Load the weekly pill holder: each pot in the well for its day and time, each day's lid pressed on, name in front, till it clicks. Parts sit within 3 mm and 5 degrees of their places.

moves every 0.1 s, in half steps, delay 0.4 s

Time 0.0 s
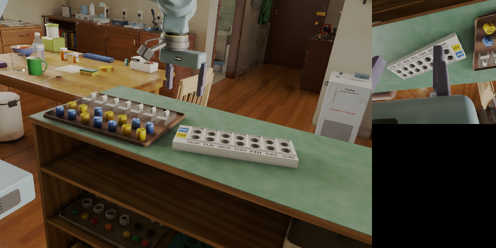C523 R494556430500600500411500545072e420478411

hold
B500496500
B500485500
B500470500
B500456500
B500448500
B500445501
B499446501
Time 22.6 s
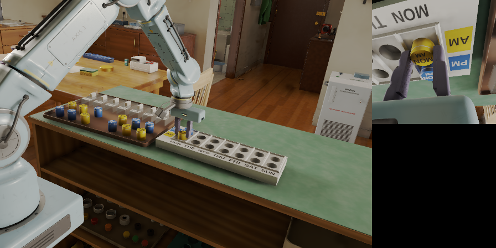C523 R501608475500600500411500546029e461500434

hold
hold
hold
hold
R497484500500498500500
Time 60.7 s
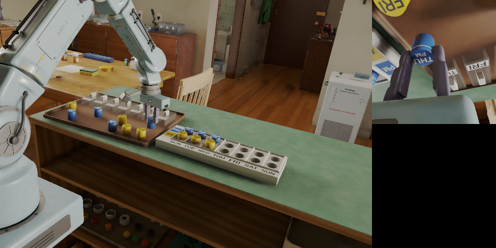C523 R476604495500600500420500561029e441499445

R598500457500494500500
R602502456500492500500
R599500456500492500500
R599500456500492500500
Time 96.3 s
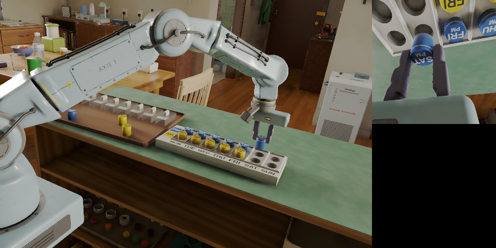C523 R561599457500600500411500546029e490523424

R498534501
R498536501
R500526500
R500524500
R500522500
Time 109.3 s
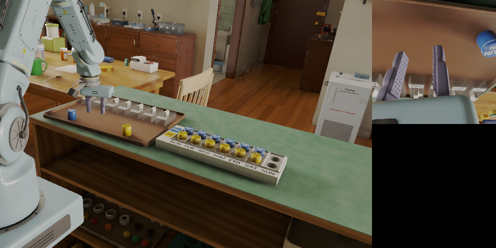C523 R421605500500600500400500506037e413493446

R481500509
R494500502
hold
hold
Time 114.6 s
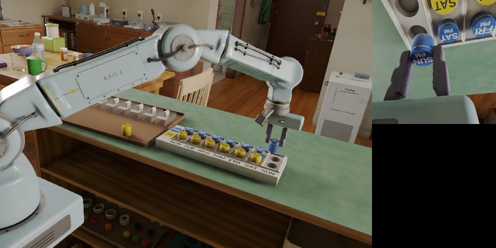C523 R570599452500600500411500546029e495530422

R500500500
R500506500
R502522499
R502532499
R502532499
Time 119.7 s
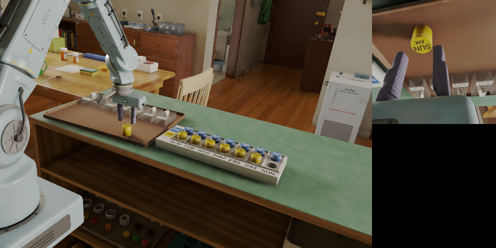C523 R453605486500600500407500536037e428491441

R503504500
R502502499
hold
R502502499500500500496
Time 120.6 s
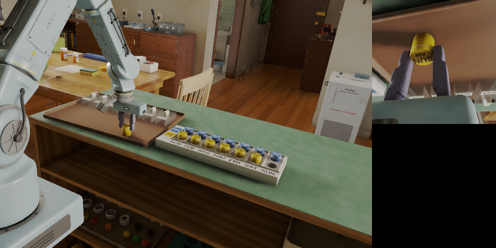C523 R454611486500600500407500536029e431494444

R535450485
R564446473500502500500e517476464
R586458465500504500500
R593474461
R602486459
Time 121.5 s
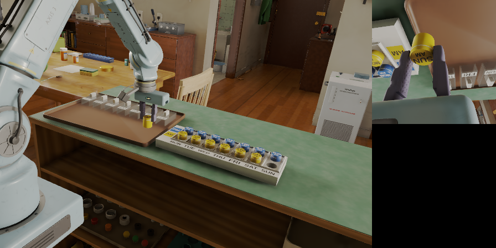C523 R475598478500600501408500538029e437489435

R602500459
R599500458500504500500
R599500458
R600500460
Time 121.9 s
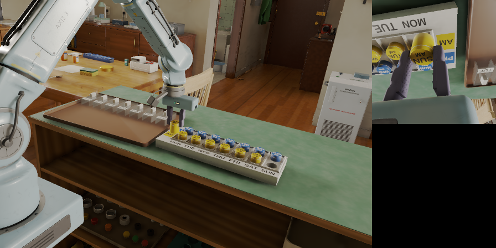C523 R498597469500600500408500540029e450491431

R599500458500502500500
R598500460500504500500
R600500460
R599502458500502497500
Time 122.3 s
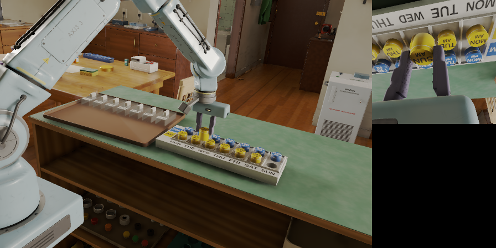C523 R520597460500600500409500542029e463496428

R599502458
R598500460500502500500
R592502462500504500500
R568506472
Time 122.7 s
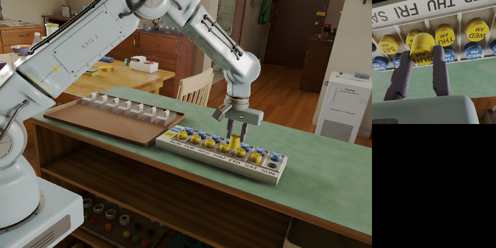C523 R543597452499600500410500544029e477505424

R541510483
R519508491
hold
hold
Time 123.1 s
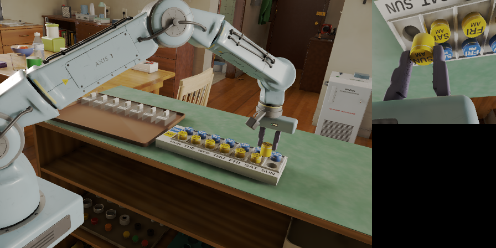C523 R563598443500600500411500546029e490517419

hold
R500516500
R500532500
R500536500
R500528500
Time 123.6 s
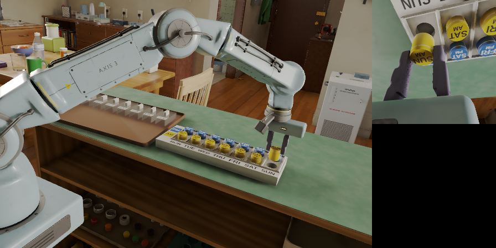C523 R567599442500600500411500546029e494522417

R500524500
R500522500
R500512500
hold
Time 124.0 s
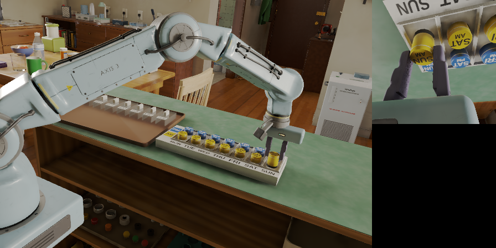C523 R567604442500600500411500546029e495525418

hold
R500502500500500500510
R500502500500500500508
hold
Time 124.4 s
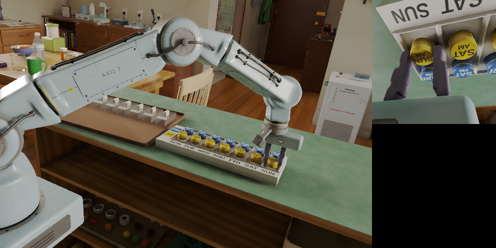C523 R567608442500600500411500546029e496526418

hold
hold
hold
R497484500
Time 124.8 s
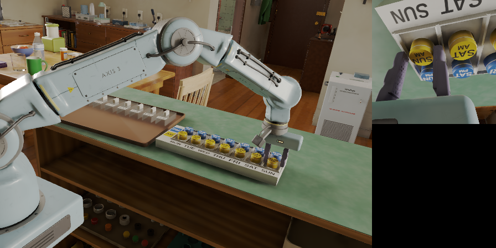C523 R567609442500600500411500546038e496527418

R490468504e485478508
R460466521500498500500
R431474539500496500500
R412484545500496500500
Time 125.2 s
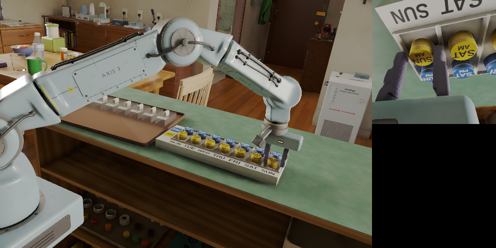C523 R567609442500600500411500546037e496527418

R408494546500496500500
R409502548500494500500
R416504544500494500500
R434504534
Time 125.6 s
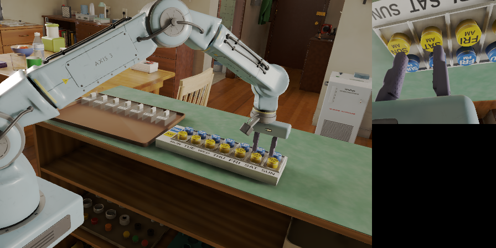C523 R556602447500600500410500544037e489518421

R456502523498498501500
R479500510
hold
hold
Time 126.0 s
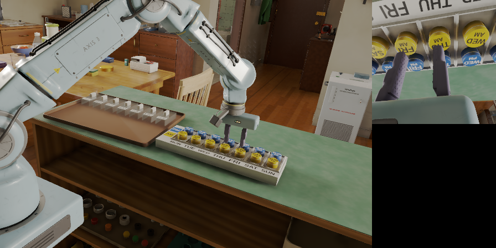C523 R537602457501600500409501541037e477507426

hold
R501512502
R504524502
R504528502
R500524500500500500489
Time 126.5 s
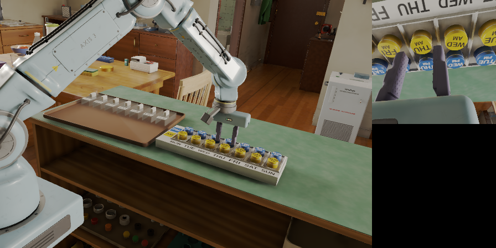C523 R533602458500600500408500540037e474505428

R502514499
R504506499
R502502499
R504502499
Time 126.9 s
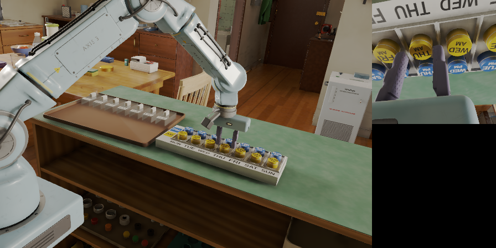C523 R534607459500600500408500540037e475507429

R504502499501500502496
hold
hold
hold
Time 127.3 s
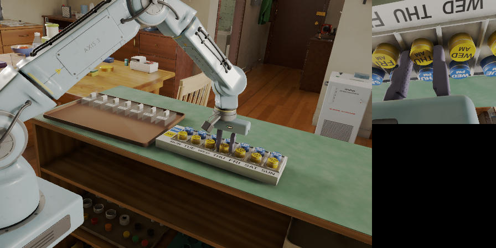C523 R534608459500600500408500540029e476508429

R503502500500506497500
R503502500500514497500
R501502502500518500500
R501502502500516500500
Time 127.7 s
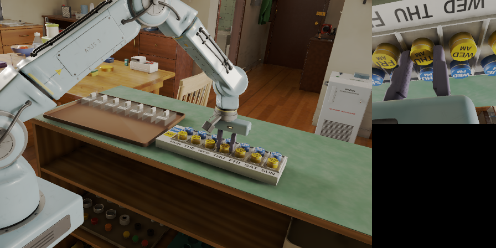C523 R534608458499600500408499540029e477509429

R501502502500510500500
hold
hold
R502502499500500500510
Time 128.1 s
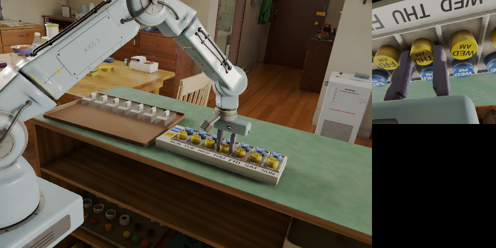C523 R534608459500600500411500546029e476509429

R502502499500500500504
hold
hold
hold
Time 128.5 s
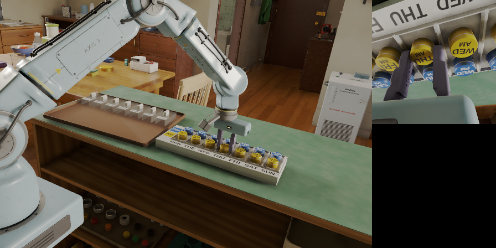C523 R534608459500600500414500552029e476509430

hold
R498484501
R494470505
R468468518500504500500
R444476530500508500504
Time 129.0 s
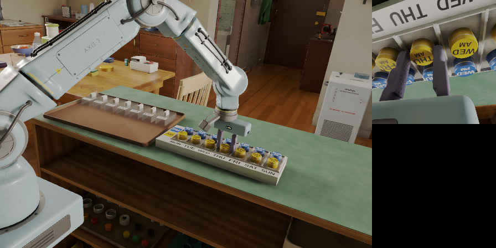C523 R534609459500600500414500552033e476509430

R444488530
R460500521500504500500
R482504510
R493500504
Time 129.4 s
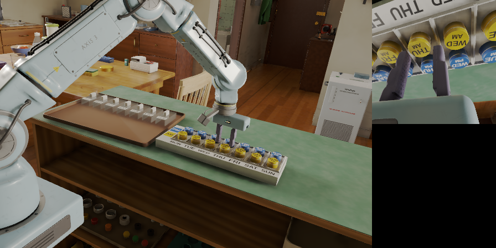C523 R532604460500600500415500553033e473506430

hold
hold
R500512500
R500524500
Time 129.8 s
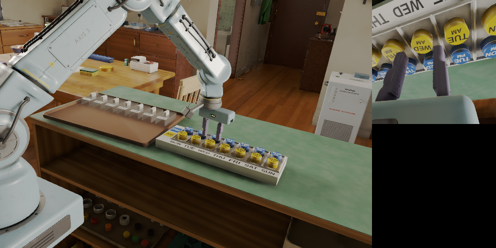C523 R523603465500600500417500556037e467502432

R501528502
R503524500500500500489
R502516499
R502506499
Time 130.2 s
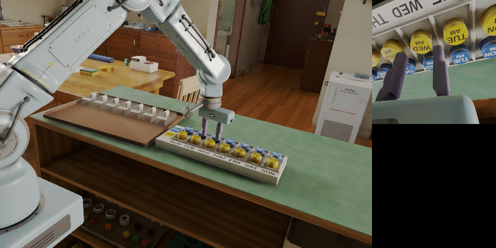C523 R523603465500600500417500556037e467503432

R503500497
hold
R503500497
R502500499500500500496
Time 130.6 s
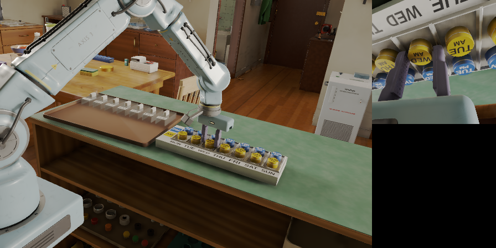C523 R523608465500600500417500556030e469505434

hold
hold
hold
hold
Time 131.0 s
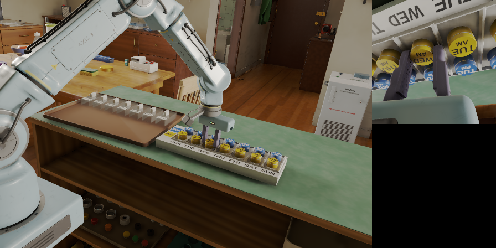C523 R523608464500600500417500556029e469505433

R500500500500488500500
R499500498500474500500
R499500496500472500500
R499500496500474500500e502498496
R500500497500484500500
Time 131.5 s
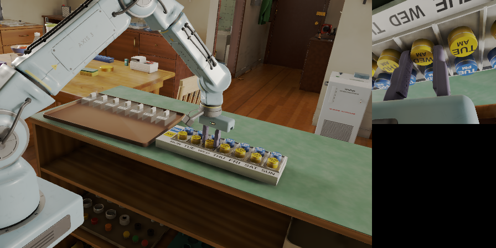C523 R524608464500600500417500556029e469505433

R500500500500494500500
hold
hold
R500500500500500500510
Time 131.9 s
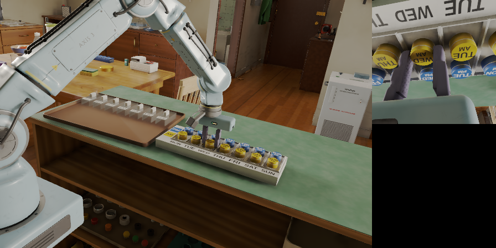C523 R523608464500600500408500538029e470505432

R500500500500500500504
hold
hold
hold
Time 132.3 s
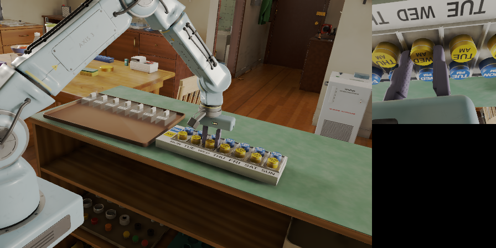C523 R523608464500600500407500536029e470505432

hold
hold
R498486501
R491472508
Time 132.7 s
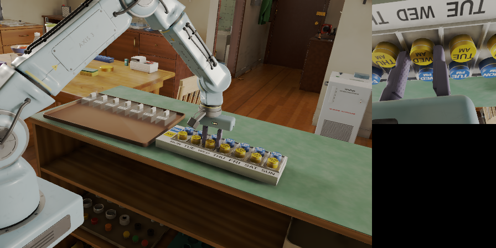C523 R523608464500600500407500536033e470505432

R470468532
R448476559500502500487
R435484578
R434492579
R434498579
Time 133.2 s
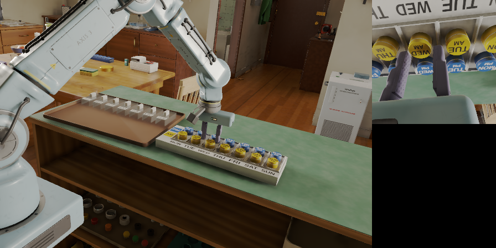C523 R522604465500600500407500536033e469503431

R431500579500502500500
R431502579
R434500579500502500500
R432500581
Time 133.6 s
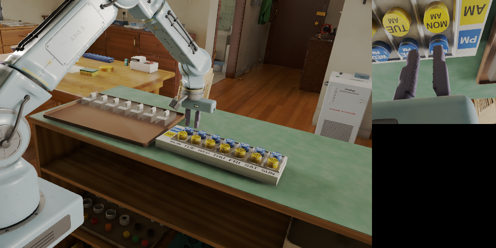C523 R508601481500600500407500536020e459502438

R432500581
R433502578500502500500
R434502579
R434502579
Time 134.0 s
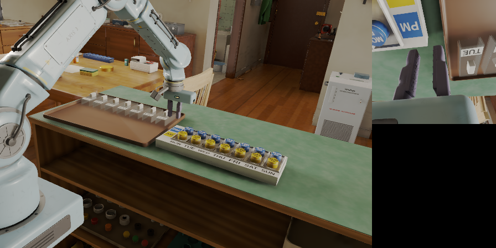C523 R492601499500600500407500538020e450504446

R434502579
R433506578501502502500
R439510570
R455512552
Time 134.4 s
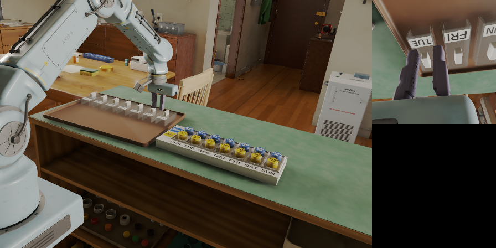C523 R477602516500600500408500539020e441509455

R472514532
R489510515
hold
hold
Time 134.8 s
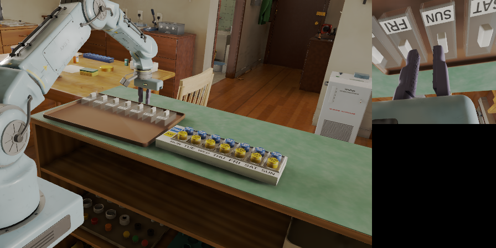C523 R463603532500600500408500540020e434518463

hold
hold
R500508497
R500518497
R502524499
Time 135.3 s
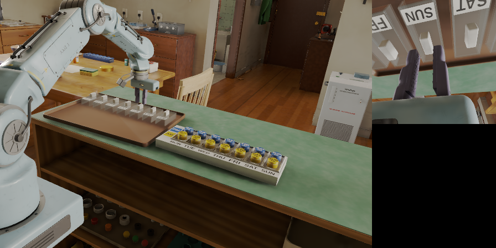C523 R460605535500600500408500540020e432522465

R504526499500500500488
R503518497
R503508497
hold
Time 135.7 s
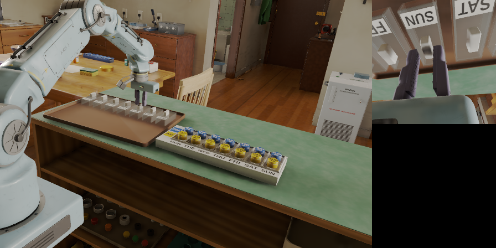C523 R460607534500600500408500540020e432522465

hold
R502484499500502500495
R505464496
R518440484
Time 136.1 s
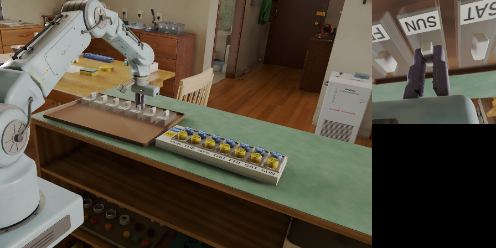C523 R461610534500600500408500540011e433524466

R537428470e506454473
R560444450
R575472440500502500500
R585492431
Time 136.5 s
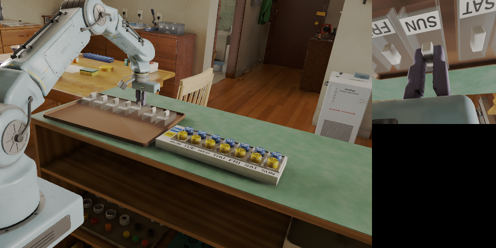C523 R461607533500600500409500540011e433522465

R583498430
R581502432499502498500
R585502431
R584502432
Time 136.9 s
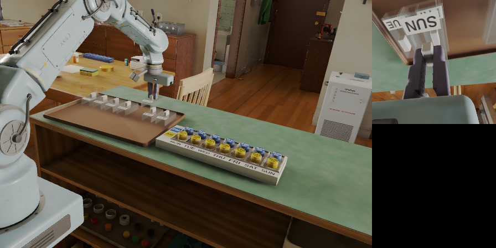C523 R476595522500600500409500541011e437513458

R584500432
R581500432500502500500
R583500430
R585502431500502500500
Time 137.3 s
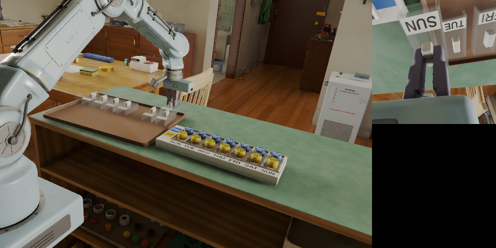C523 R495596507500600500409500542011e447508451

R585502431
R581502432
R583500430500502500500
R584500432
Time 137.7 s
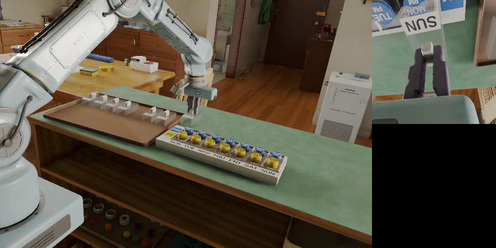C523 R513596492500600500410500543011e458507444

R585502431
R583502430
R581500432499502498500
R585502431
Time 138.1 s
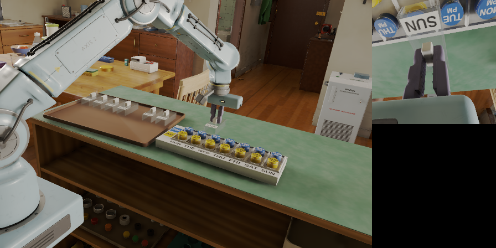C523 R532596477500600500410500544011e470509437

R584502432500502500500
R581502432
R577500436
R558502451
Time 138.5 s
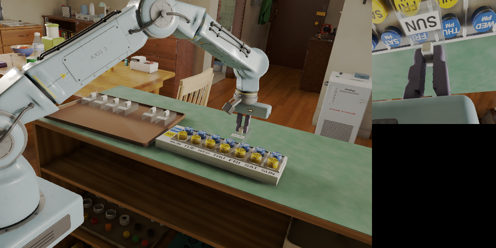C523 R551596462500600500411500545011e481515429

R537502470
R518500487
hold
hold
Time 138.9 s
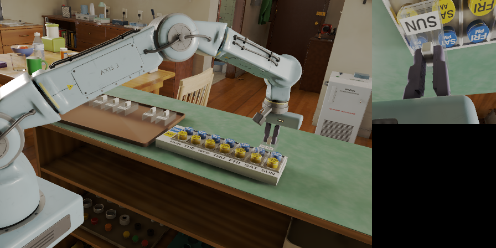C523 R568596448500600500411500545011e493525421

hold
R497518500500502500500
R497536500
R497536500
R500526500
